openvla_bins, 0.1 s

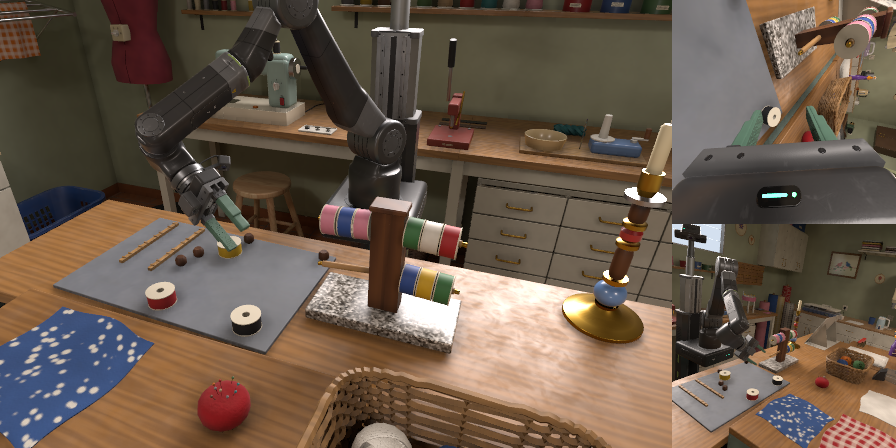R -190 20 862, 65 74 -14, 47 -54 -70, 63. Base. Camera 570, 0 -88 -48

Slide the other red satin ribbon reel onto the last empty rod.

122 131 128 142 145 129 146 128 128 128
